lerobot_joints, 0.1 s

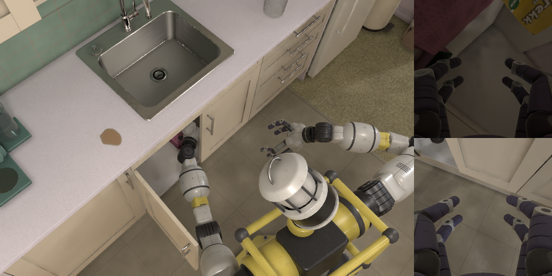R joints 22 69 -27 135 -127 53 -73, 641 -345 212, 54 41 -74, 61 -79 1, 125, tips 29 -75 235, 29 75 235, -29 75 235, -29 -75 234. L joints 46 -13 -12 52 -111 29 -32, 1062 -139 135, 70 -70 -17, 57 40 72, 117, tips 29 71 234, 29 -71 235, -29 -71 235, -29 72 234. Torso joints 184. Camera 18 533 2141, 38 -27 -89, -54 -84 2
{"right_j1.pos": 22.4, "right_j2.pos": 69.5, "right_j3.pos": -27.0, "right_j4.pos": 135.2, "right_j5.pos": -126.6, "right_j6.pos": 53.2, "right_j7.pos": -72.8, "right_grip.pos": 62, "right_thumb_x.pos": 29.5, "right_thumb_y.pos": -75.2, "right_thumb_z.pos": 234.8, "right_index_x.pos": 29.5, "right_index_y.pos": 75.3, "right_index_z.pos": 234.7, "right_middle_x.pos": -29.5, "right_middle_y.pos": 75.3, "right_middle_z.pos": 234.7, "right_ring_x.pos": -29.5, "right_ring_y.pos": -75.3, "right_ring_z.pos": 234.4, "left_j1.pos": 45.8, "left_j2.pos": -12.7, "left_j3.pos": -12.0, "left_j4.pos": 52.3, "left_j5.pos": -110.8, "left_j6.pos": 28.9, "left_j7.pos": -32.3, "left_grip.pos": 58, "left_thumb_x.pos": 29.4, "left_thumb_y.pos": 71.1, "left_thumb_z.pos": 234.5, "left_index_x.pos": 29.5, "left_index_y.pos": -71.1, "left_index_z.pos": 234.8, "left_middle_x.pos": -29.5, "left_middle_y.pos": -71.5, "left_middle_z.pos": 234.8, "left_ring_x.pos": -29.5, "left_ring_y.pos": 71.5, "left_ring_z.pos": 234.5, "t1.pos": 183.8}

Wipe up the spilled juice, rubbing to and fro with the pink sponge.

{"right_j1.pos": 22.3, "right_j2.pos": 69.5, "right_j3.pos": -27.1, "right_j4.pos": 135.2, "right_j5.pos": -126.6, "right_j6.pos": 53.1, "right_j7.pos": -72.9, "right_grip.pos": 62, "right_thumb_x.pos": 29.5, "right_thumb_y.pos": -75.8, "right_thumb_z.pos": 234.8, "right_index_x.pos": 29.5, "right_index_y.pos": 74.9, "right_index_z.pos": 234.4, "right_middle_x.pos": -29.5, "right_middle_y.pos": 74.9, "right_middle_z.pos": 234.4, "right_ring_x.pos": -29.5, "right_ring_y.pos": -75.6, "right_ring_z.pos": 234.4, "left_j1.pos": 46.7, "left_j2.pos": -13.2, "left_j3.pos": -10.7, "left_j4.pos": 52.2, "left_j5.pos": -118.6, "left_j6.pos": 32.7, "left_j7.pos": -17.4, "left_grip.pos": 58, "left_thumb_x.pos": 29.4, "left_thumb_y.pos": 71.0, "left_thumb_z.pos": 234.4, "left_index_x.pos": 29.5, "left_index_y.pos": -70.8, "left_index_z.pos": 234.7, "left_middle_x.pos": -29.5, "left_middle_y.pos": -71.6, "left_middle_z.pos": 234.8, "left_ring_x.pos": -29.5, "left_ring_y.pos": 71.5, "left_ring_z.pos": 234.5, "t1.pos": 184.3}
